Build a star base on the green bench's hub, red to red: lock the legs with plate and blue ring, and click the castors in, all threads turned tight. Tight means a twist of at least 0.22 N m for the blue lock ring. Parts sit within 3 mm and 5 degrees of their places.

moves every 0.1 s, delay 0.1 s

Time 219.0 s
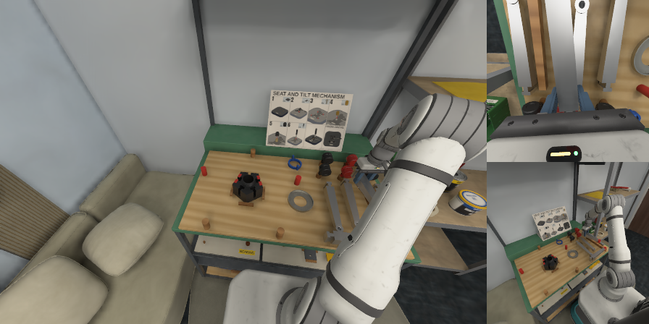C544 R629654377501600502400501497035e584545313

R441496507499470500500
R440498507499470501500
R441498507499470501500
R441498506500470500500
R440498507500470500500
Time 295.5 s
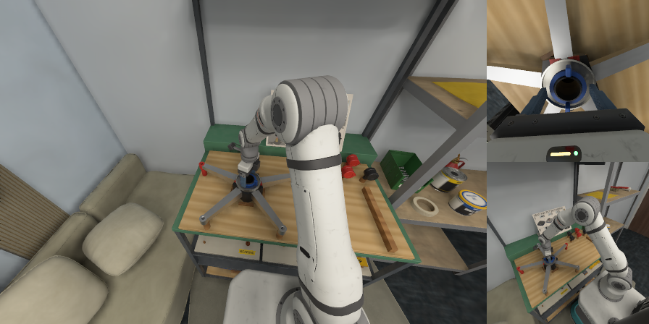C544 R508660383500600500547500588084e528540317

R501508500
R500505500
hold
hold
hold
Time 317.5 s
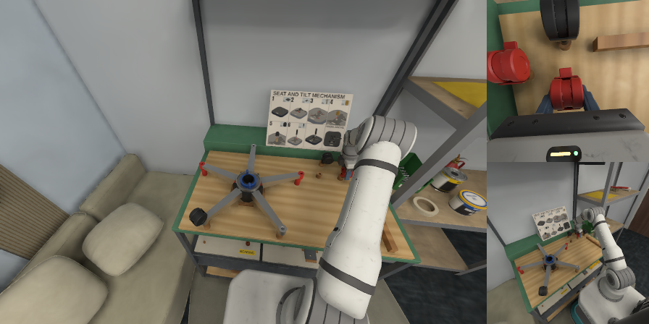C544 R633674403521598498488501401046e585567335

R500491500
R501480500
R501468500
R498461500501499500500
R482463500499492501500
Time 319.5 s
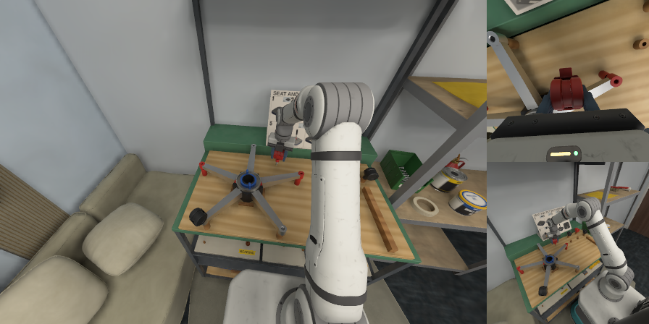C544 R541650408499600505596503471046e545544325

R437499504502473503500
R437499504503473503500
R438498503504473503500
R438498503504473503500
R437499504504473503500
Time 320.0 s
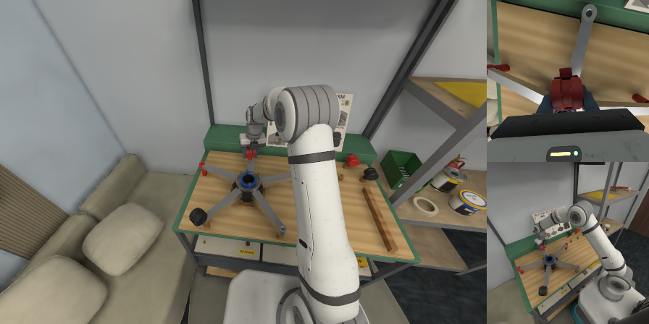C544 R506649410491599508597507522046e531546326

R437499504505473503500
R437499504505473503500
R437498504506473502500
R437499504506473502500
R438499503506474502500
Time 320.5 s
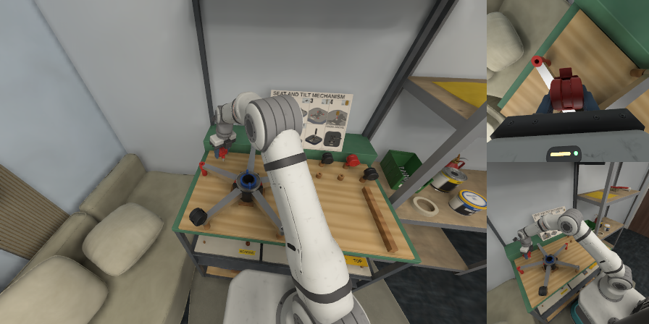C544 R472647412482598510573506568046e517552328

R444500503506476502500
R452503503506479502500
R468508502504487502500
R484512501503493501500
R495512501
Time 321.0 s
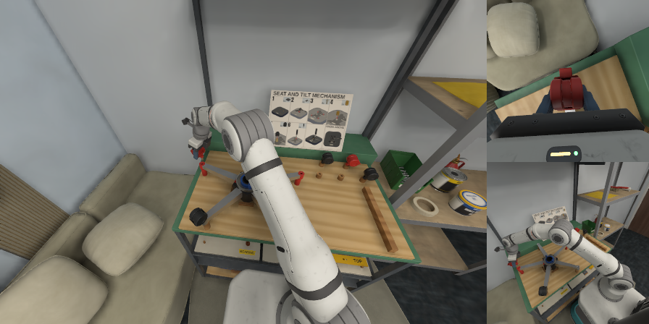C544 R447649413476596511545501589046e505561330

R499510500
R500506500
hold
hold
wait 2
R499504498499500499500
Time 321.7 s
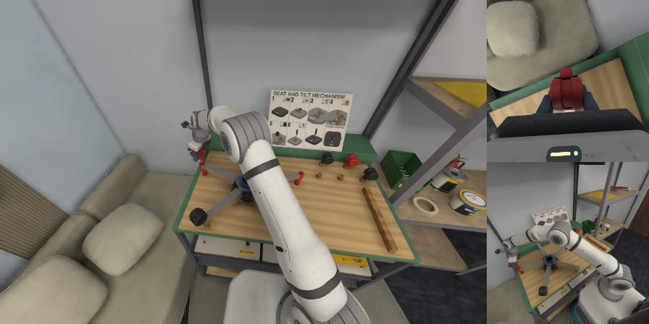C544 R447653413476596512543500590046e504563331

R499508497
R499510498499500499500
R500510499
R500512500
R500516500
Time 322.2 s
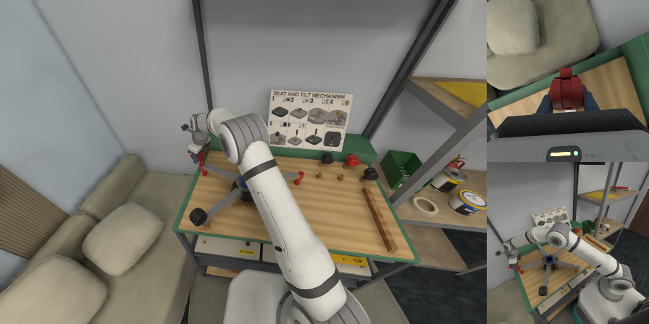C544 R446657412477597511543500590046e503565332

R500517500
R500516500
R500519499
R500525499
R500525499
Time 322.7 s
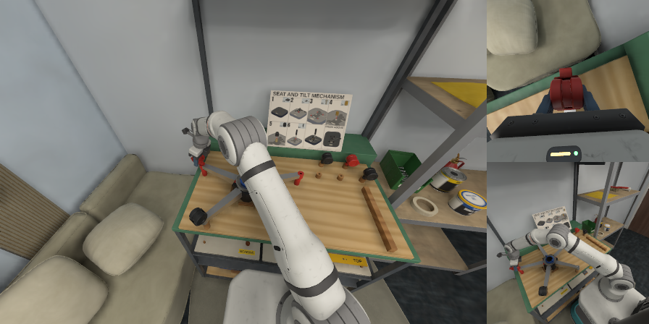C544 R446661413477597512544500590046e502567334

R500524500
R500518500
R500511500
R500505499
R500500499
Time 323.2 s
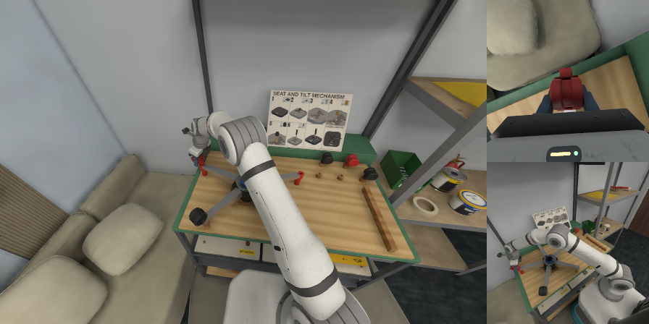C544 R446660413477597511544500590046e502567333

R500498499
R500497499
hold
hold
hold
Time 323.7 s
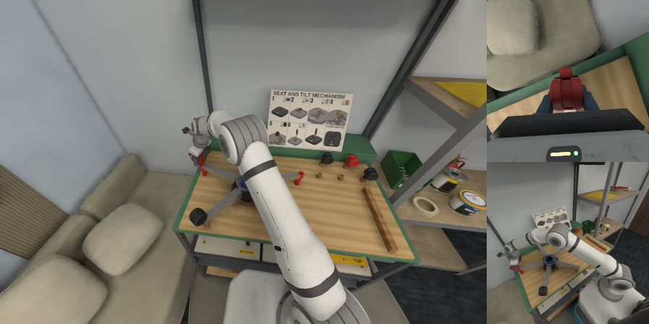C544 R446660412476596511543500590046e503566332

hold
hold
R500500499499500498514
hold
hold
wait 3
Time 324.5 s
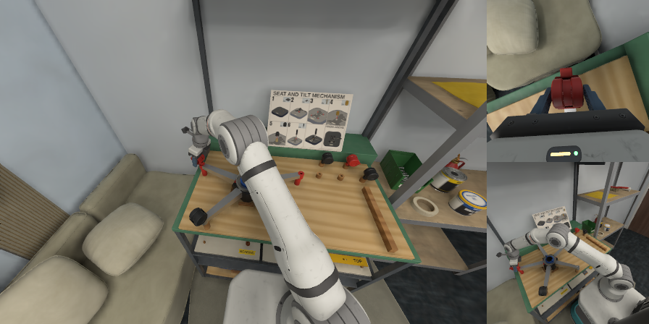C544 R446659412477597511543500590060e502566333

R500495500
R500486500
R501473500
R501460499
R509456500499504500500
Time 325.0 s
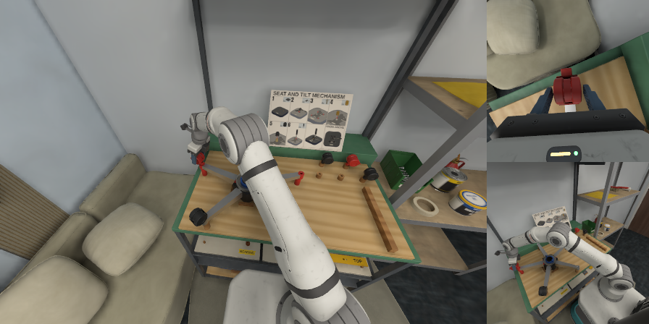C544 R446653412477597510543500590060e503564331

R524459502497511500500
R541473504495519499500
R554489505494526498500
R561501505493529498500
R564505505493530498500
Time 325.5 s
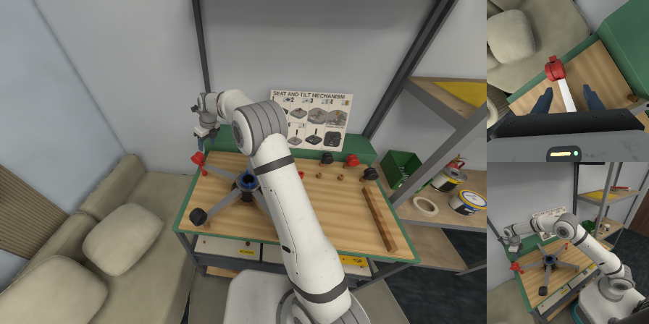C544 R462636414481598510565505575060e512554328

R564505506494531497500
R563505506495531497500
R563505505495531497500
R564505505495531497500
R564505506496531497500
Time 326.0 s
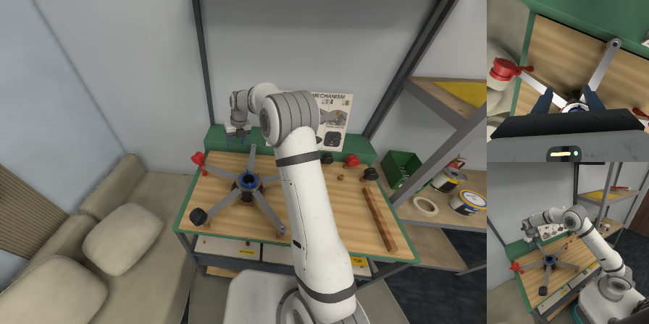C544 R497638417490599507596508526060e526550328

R563505506497530496500
R563504505498530496500
R563504505498531496500
R564505505499531496500
R564505506499531496500
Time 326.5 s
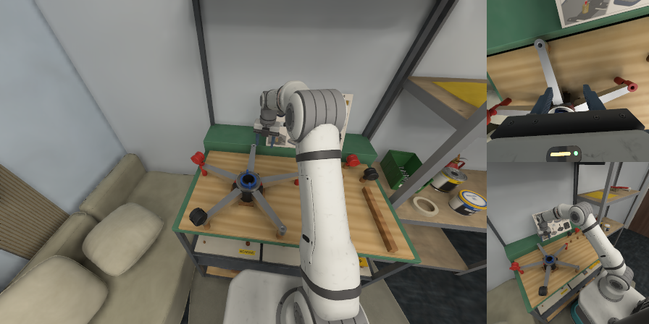C544 R531640420499600504595502469060e539550331

R563505506500531495500
R563505506501531495500
R563505505501531495500
R564504505501531495500
R563504506502531495500
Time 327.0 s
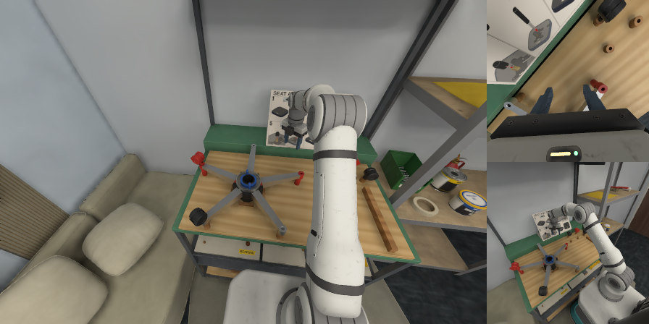C544 R566642424509600502562496421060e552554335

R563504506503530495500
R563505505504530495500
R563505505504531494500
R555512505504527495500
R541526504503519496500
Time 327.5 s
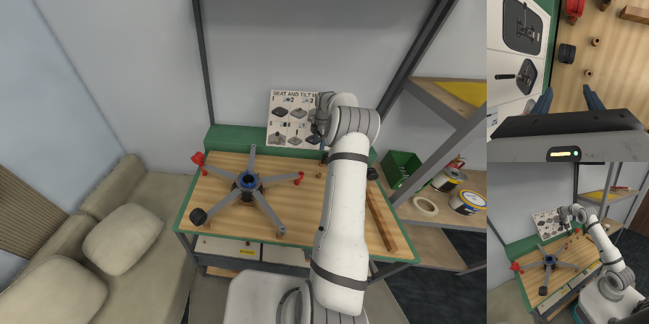C544 R600644427517598499508498400060e567564340

R525532502502511497500
R509529501501505498500
R501518500
R499509500
hold
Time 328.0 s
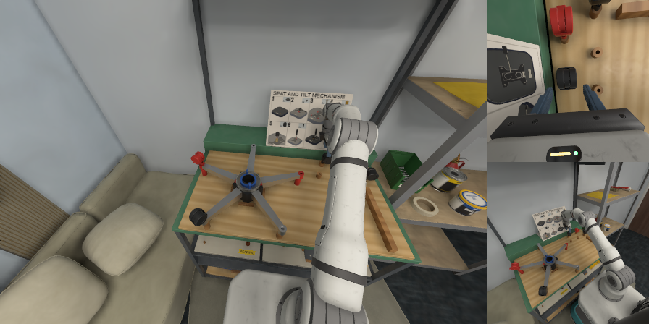C544 R612657428521598498487501401060e572574344

hold
hold
hold
R502507500
R503514500
R504521500
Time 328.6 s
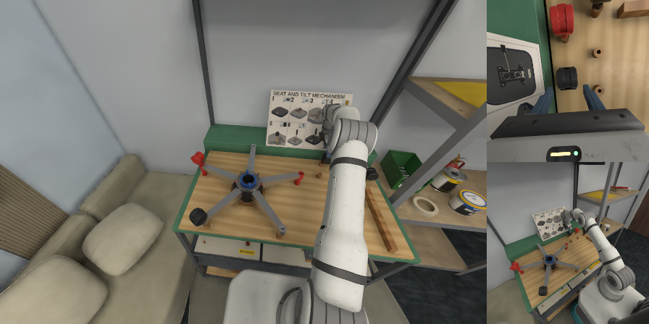C544 R612658428521598498488501401060e573575345

R505524499
R505525499
R505524500
R504521500
R503516500
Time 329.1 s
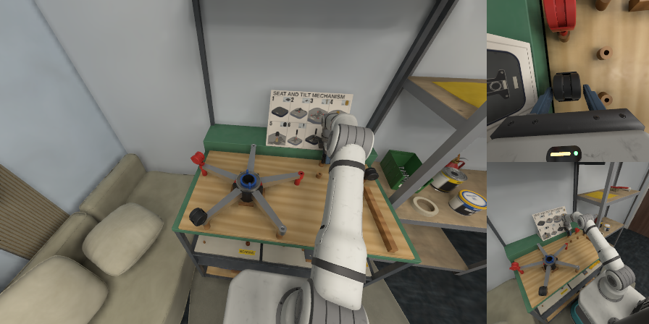C544 R615670428521598498488501401060e575581347

R501509499
hold
hold
hold
R500501500
R500501500500500501460
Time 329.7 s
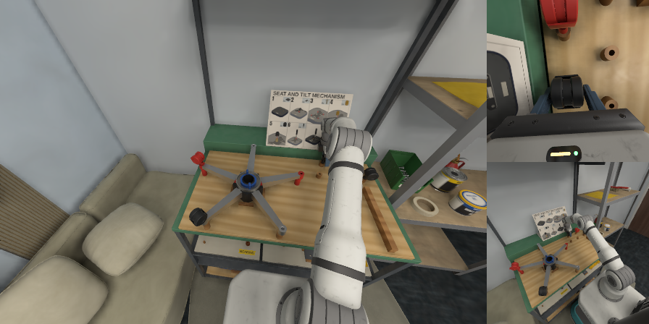C544 R616674428521598498488501401060e575583347

R500501500500500501460
R500501500500500500460
R500501500500500500460
R500501500500500500460
R500501500500500500490
